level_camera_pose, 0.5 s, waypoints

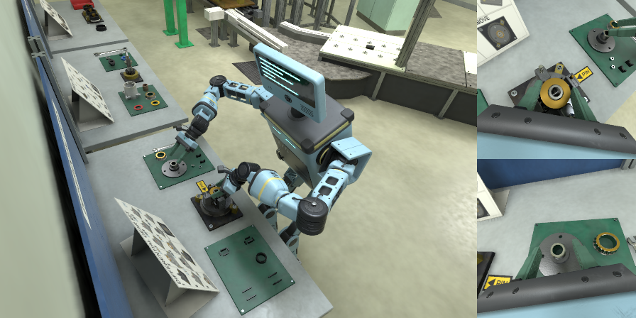R -264 1059 1104, -57 64 -52, -67 0 74, 60. L -46 1016 863, -62 76 16, 25 0 97, 56. Base. Camera 1134, 3 69 72, 100 -5 0
R434765526443564448433500574060 L488754466438576516525500597056 B500500500

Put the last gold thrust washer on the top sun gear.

R434765526443564449433500574060 L488754466437576516524500597071 B501500500
